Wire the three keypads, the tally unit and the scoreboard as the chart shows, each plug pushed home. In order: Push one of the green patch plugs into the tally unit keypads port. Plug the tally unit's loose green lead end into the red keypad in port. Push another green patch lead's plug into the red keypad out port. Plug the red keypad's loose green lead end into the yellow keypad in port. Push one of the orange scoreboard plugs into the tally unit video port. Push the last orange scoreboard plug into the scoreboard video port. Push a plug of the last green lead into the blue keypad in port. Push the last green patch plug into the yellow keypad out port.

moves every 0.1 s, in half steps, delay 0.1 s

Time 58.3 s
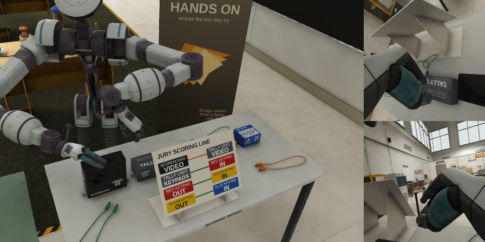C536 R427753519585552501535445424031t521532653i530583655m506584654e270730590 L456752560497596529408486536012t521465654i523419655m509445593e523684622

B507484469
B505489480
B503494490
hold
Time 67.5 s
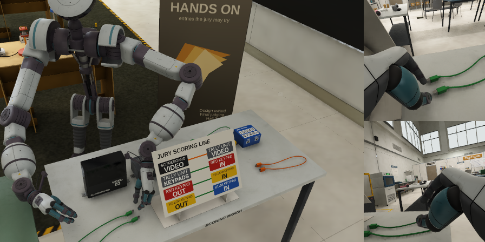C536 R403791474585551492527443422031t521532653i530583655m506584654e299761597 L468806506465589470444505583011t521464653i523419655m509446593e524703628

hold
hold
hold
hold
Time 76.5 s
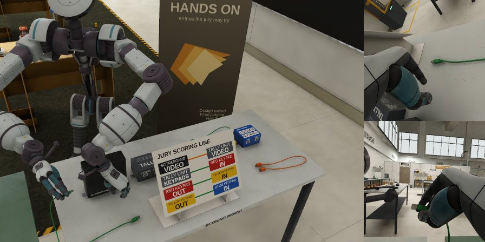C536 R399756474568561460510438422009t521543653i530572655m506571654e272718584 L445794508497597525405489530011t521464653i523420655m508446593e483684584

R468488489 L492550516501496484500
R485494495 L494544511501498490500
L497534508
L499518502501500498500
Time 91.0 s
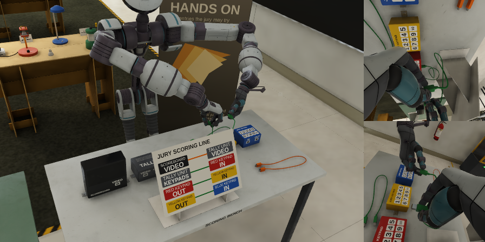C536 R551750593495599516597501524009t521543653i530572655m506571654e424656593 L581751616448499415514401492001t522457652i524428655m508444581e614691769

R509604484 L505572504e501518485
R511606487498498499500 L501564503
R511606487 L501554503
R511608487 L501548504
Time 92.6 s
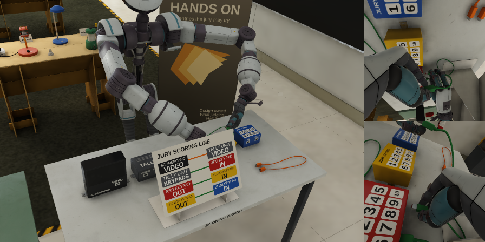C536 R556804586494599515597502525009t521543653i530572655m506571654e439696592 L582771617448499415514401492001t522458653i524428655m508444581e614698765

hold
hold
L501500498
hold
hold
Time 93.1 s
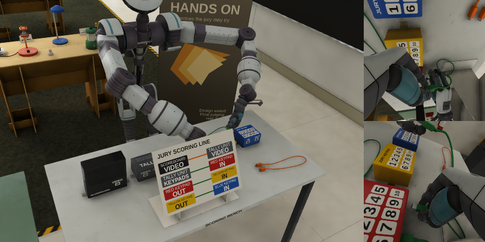C536 R556804586494599515597502525009t521543653i530572655m506571654e439696592 L582771617448499415514401492001t523457653i524428655m508444581e614698765

hold
R497504503504498501500
R496508507508496501500
R494510511510494501500 L498500499
R494506511
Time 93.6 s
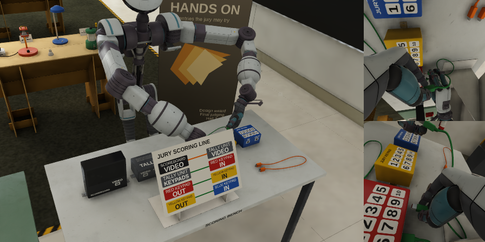C536 R555805586493598518596502526009t521543653i530572655m506571654e439698592 L582771617448499415514401492001t523457653i524428655m508444581e614698765

R495502509
R495502509
R495502509
R496500507
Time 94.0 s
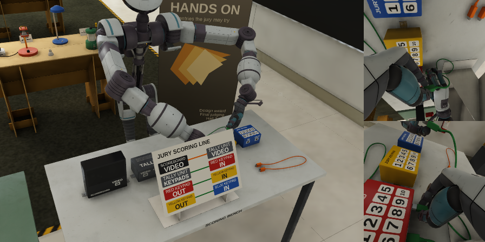C536 R555806588493598520596501528009t521543653i530572655m506571654e438700591 L582771617448499415514401492001t523457653i524428655m508444581e614698765

R496500507
R497500508
hold
hold
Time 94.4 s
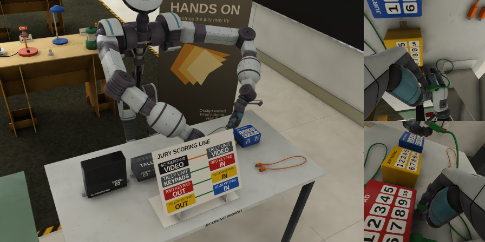C536 R554806590493598520596501528009t521543653i530572655m506571654e437699591 L582771617448499415514401492001t523457653i524428655m508444581e614698765

hold
R495500509
R492500512
R491502516
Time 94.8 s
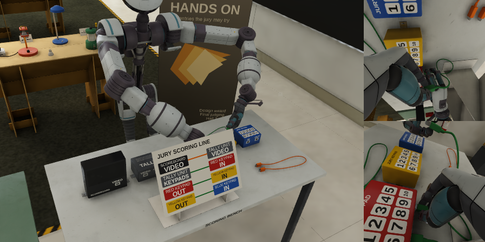C536 R554806590493598520596501528009t521543653i530572655m506571654e437699591 L582771617448499415514401492001t523457653i524428655m508444581e614698765

R491502516
R490502518
R490500518
R487502521
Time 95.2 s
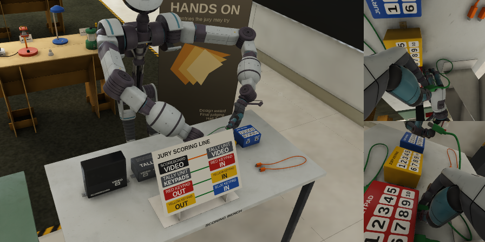C536 R553806591493598520596501527009t520544653i530573655m506572654e436698591 L582771616448499415514401492001t523457653i524428655m508444581e614698765

R487502519
R487502519
R487502519
hold
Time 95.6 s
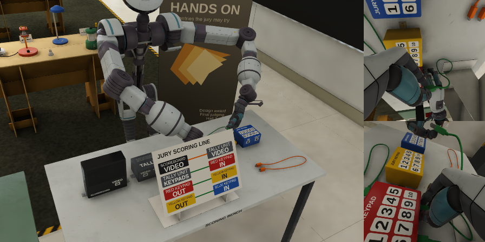C536 R552806592494598519596501527009t518545652i530573655m505574655e435697590 L582771616448499415515401492001t523457653i524428655m508444581e614698765

hold
R493502508 L478494495
R497502501m501490496 L461494485
R498502499t505514495i500488495m501495497 L445494475t501495498i501506498
R498502499t503499499i500501498m500503499 L444494473500498500500i501505499e504486463
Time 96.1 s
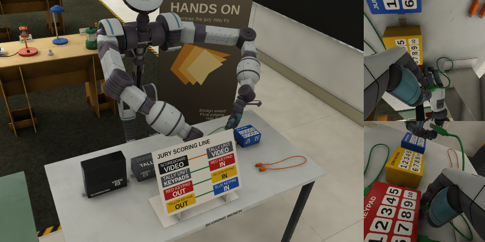C536 R553806592493598520596501527009t519545652i530573655m505573655e435697591 L580771615448499415514401492001t523457653i524428655m508444581e614698763

R498502499t502490501i500509499m500509500 L448496474
R498496499t502488501i500510499m500509500 L453498478t500496499
R501474498t501489501i500509500m500508500 L464498482
R507450498t500496500i500503500m500503500 L471498486
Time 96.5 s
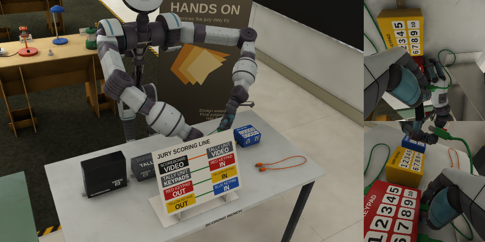C536 R552806592493598520596501528020t521539653i530579654m506579654e436698590 L569771610449499414515401492001t523457653i524428655m508444581e615696756

R514428496501498503500 L484498492
R523416495503496505500m500499500 L492500497
R535406497504492508500
R544404500504490508500
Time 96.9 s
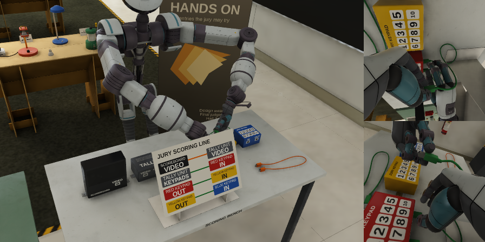C536 R554793591491597521596502529031t521532653i530584654m506584654e437690591 L564770608449499414515401492001t522458653i524428655m508444581e615695753

R548406501504490508500
R546414501503490509500
R544422502503490509500
R540428505502490507500
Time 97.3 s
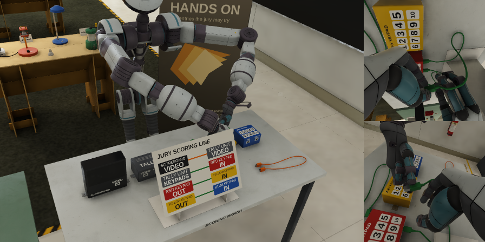C536 R562777591485596522594506535031t521533653i530583654m506583654e447682594 L565770608449499414515401492001t522458653i524428655m508444581e615695753

R533440509502492507500
R525450513502492507500i500500501
R513474519503494505500
R501496523
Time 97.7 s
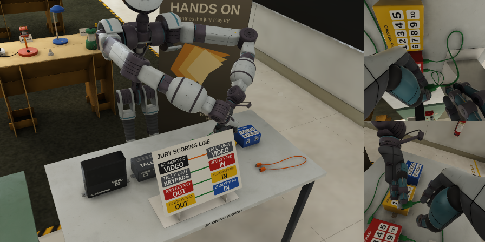C536 R570762592478595522590511541031t521533653i530584654m506583654e456678599 L564770608449499414515401492001t522458653i524428655m508444581e615695753

R494506517
hold
hold
R500502500
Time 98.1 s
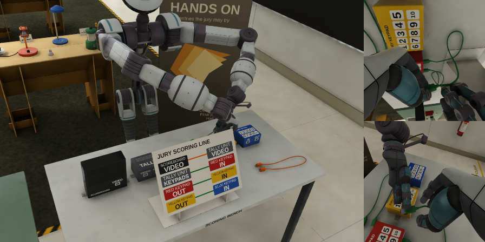C536 R569761596477595522590512542031t521533653i530583655m506583654e457677600 L564770608449499414515401492001t522458653i524428655m508444581e615695753

hold
hold
R501488496495500496500 L503500499497508497500
R502478494492498493500 L504502499496518494500
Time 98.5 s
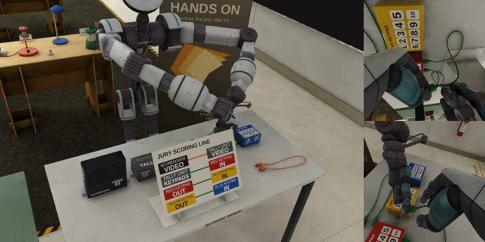C536 R570762596477595523590512542031t521533653i530583655m506583654e457677599 L565770608449499414515401492001t522458653i524428655m508444581e615695753

R503470492487498489500 L509502499492526493500
R503478497487500489500 L509502499490528492500
R499488502489500490500 L509502497492526493500t501495499
R496498507490500492500 L508500496492522493500
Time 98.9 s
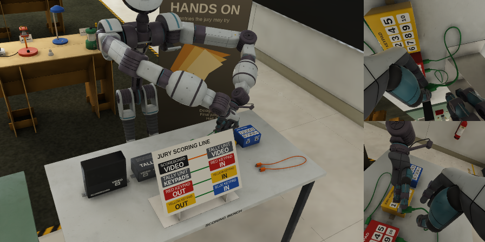C536 R570758594482597516590510542031t521533653i530583655m506583654e453672599 L565770608438498422510401494001t522458653i524428655m508444581e615700753

R491510509493500496500 L505500497493518496500
R489516513497500497500 L504502499495514496500
R493514508 L503500499
L503500499498502499500
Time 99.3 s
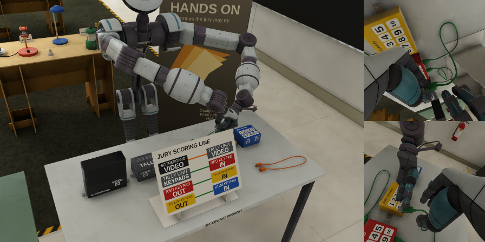C536 R569758596486599510590508542031t521533653i530583655m506583654e449669597 L566770608426497433505400499001t523457653i524428655m508444581e614703751

R500500500
hold
hold
hold
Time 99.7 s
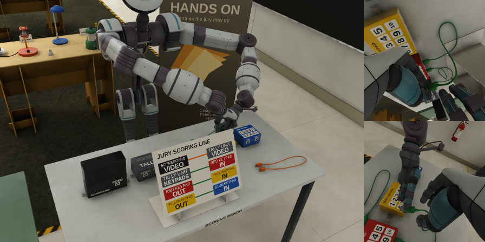C536 R569759596487599510590508542031t521533653i530583655m506583654e449669597 L566770608426497433505400499001t523457653i524428655m508444581e614704750

hold
R498500499
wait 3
R499512510495492496500
R495524522489486494500
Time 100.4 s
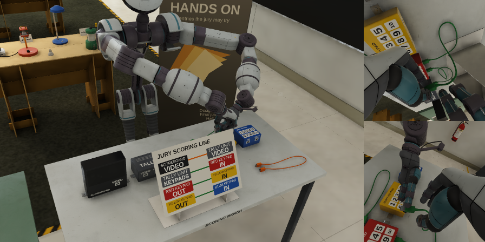C536 R568759596487599510590508542031t521533653i530583655m506583654e448669597 L566770608426497433505400499001t523457653i524428655m508444581e614704750

R491534527489484494500
R491532522491488495500t500501500i500497499m500499500
R491528516495492496500t500504500i500493499m500496500
R492522510i500494500
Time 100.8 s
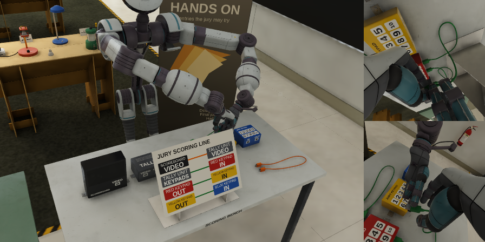C536 R568764600489599503587508549031t521533653i530583655m506583654e447670596 L566770608426497433505400499001t523457653i524428655m508444581e614704750

R494514504t500504500m500496500 Lt502496499i501506498
R497508503t500503500i500495500m500496500 Lt503495499i501507498m500500499
Rt500503500i500494499m500496500 Lt503494498i501509497
Rt500503500i500493499m500496500 Lt503493498i501510497m500500498
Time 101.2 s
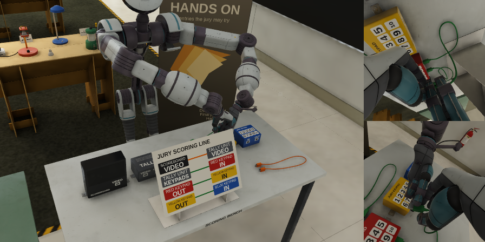C536 R567767601491600501586507551021t521537653i530578655m506579654e447670596 L566771608426497433505400499000t522457653i524428655m508444581e614704750

Rt500503500i500493499m500496500 Lt503491497i501511496
Rt500503500m500496500 Lt503490497i502512496
Rt500504500i500496499m500496500 L504498499
Rt500499500i500499499m500496500
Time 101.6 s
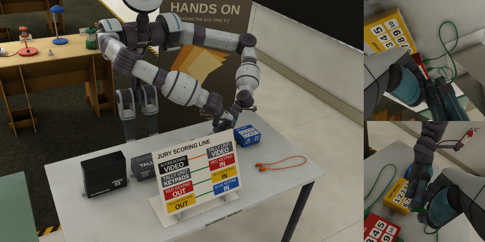C536 R567767601491600501586507551013t522541653i530574655m506573654e447670596 L566771608426497433504400499000t522456653i524428655m509444579e614704750

Rm500495500 Lm500500499
Rm500495500
Ri501500500m500495500
Rm500494500
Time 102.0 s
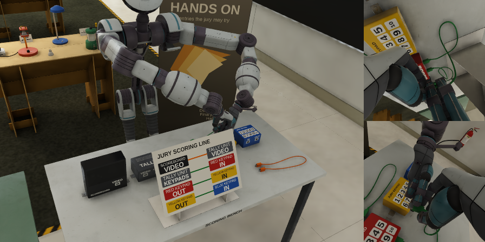C536 R567767601491600501586507551012t522539653i529575654m506569655e447670596 L566771608426497433504400499000t522456653i524428655m509444579e614704750

Rm500494499
Rt500507499i500496499m500497498
Rt501516496i500490497m501495497
Rt502524492i500485495m501493495
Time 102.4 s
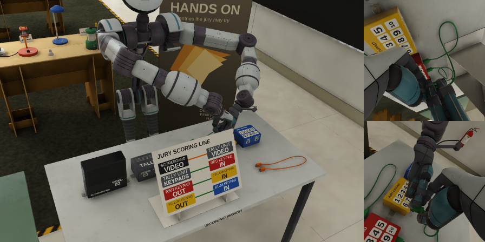C536 R567767601491600501586507551012t522539653i530575655m505565655e447670596 L566771608426497433505400499000t522456653i524428655m509444578e614704750

Rt502524492i500485495m501491495
hold
hold
Rm501490496
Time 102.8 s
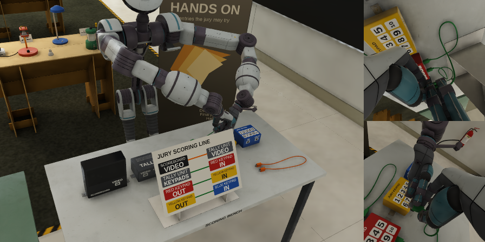C536 R567767601491600501586507551007t522542653i530572654m506566655e447670596 L566771608426497433504400499000t522456653i524428655m509444578e614704751

Ri499487495m501491496
Rt502514495i499493497m500498497
Rt500500499i500504500m500510500
Rt500492501i501510501m500515500
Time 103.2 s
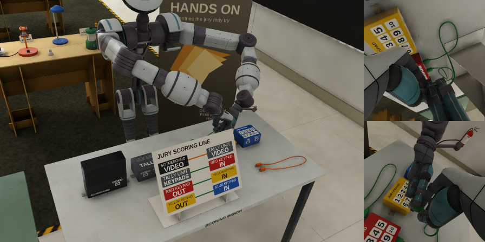C536 R567767601491600501586508551008t521542653i529572654m506567655e447670596 L566771608426497433504400499000t522456653i524428655m509444578e614704751

Rt500490501i501510501m500515500 Lt504490497
Rt500491501i501509501m500508500
Rt500496500i500507501
Rt500499500i500506501
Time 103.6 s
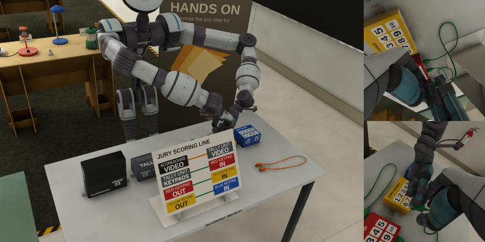C536 R566767601491600501586507551027t521534653i530580654m506583655e446671596 L566771608426497433505400499000t523456653i524428655m509444578e614704751

hold
Ri501504500
R501500503
R506492500
R510484495
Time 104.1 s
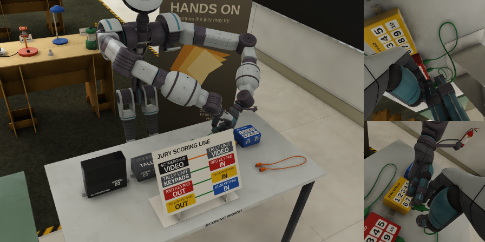C536 R566767601491600501586507551032t521532653i530584655m506584655e446671596 L566771608426497433505400500000t523456653i524428655m509444578e614704751

R513478494i501502500
R511480491i501500500
R508488494i500498500 Lt501494498i501507498
Ri499497500 Lt499497499i500505499m500500501
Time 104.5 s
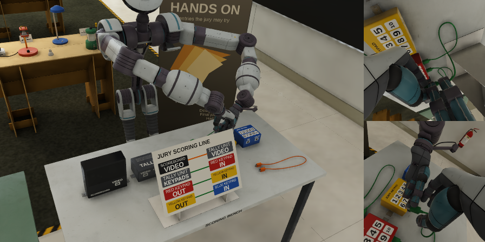C536 R568764599491600501586508551033t521532653i531587655m506584655e448670597 L566770608426497433505400499000t525457653i524428655m509444578e614704751

Ri499497500 Lm500500502
hold
Li501505498m500500502
hold
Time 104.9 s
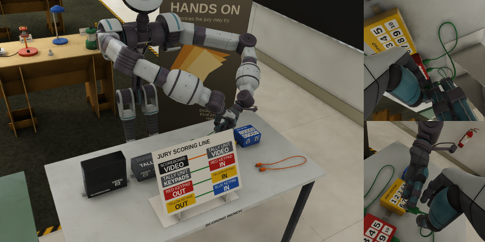C536 R569763599490600501586508551031t521532653i530584655m506584655e448670597 L566770608426497433505400499001t524458653i524428655m509444580e614704750

R496506501503504503500
R490518505510510508500t500501500m500499500
R489526509511512510500t500504500i500496500m500496500
R489524507511512510500t500505500i500495500m500495500
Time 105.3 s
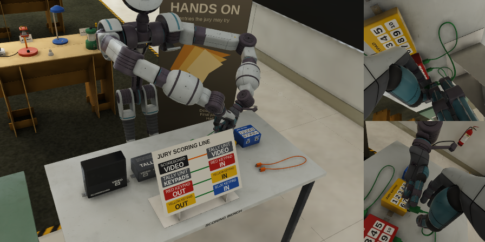C536 R568764599489599503586508550031t521532653i530583655m506584655e448671597 L566770608426497433505400499001t524458653i524428655m509444581e614704751

R494514504t500505500i500495500m500494500
R495506503503504503500t500505500i500495500m500494500
Rt500505500i500494500m500494500
Rt500505500i500494500m500494500
